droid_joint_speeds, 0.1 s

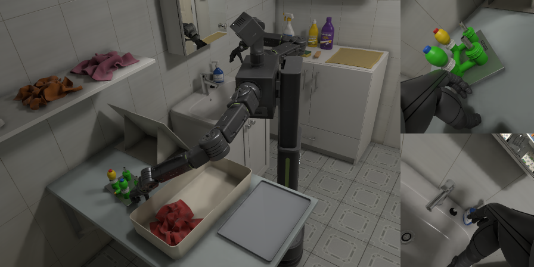R joints 92 130 -82 127 -100 64 -155, 273 -536 206, 0 0 -100, 90 -43 0, 81, tips 13 -10 103, 18 89 104, 3 90 105, -11 90 102, -24 88 86. L joints 67 83 -93 70 123 -35 -44, 469 574 19, -2 0 -100, -98 21 2, 37, tips 12 -14 104, 20 -64 105, 5 -64 105, -8 -33 55, -18 -33 50. Torso joints 743. Base. Camera -193 1453 1038, 31 -77 -55, -95 -29 -11

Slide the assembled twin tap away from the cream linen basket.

[0.00, 0.00, 0.00, 0.00, 0.00, 0.00, 0.00, 0.00, 0.000, 0.000, 0.000, 0.000, 0.000, 0.000, 0.000, 0.000, 0.000, 0.000, 0.000, 0.000, 0.000, 0.000, 0.000, -0.11, -0.26, 0.13, -0.51, 0.34, -0.45, -0.80, 0.54, 0.000, 0.000, 0.000, 0.000, 0.000, 0.000, 0.000, 0.000, 0.000, 0.000, 0.000, 0.000, 0.000, 0.000, 0.000, 0.000, 0.000, 0.000, 0.00]
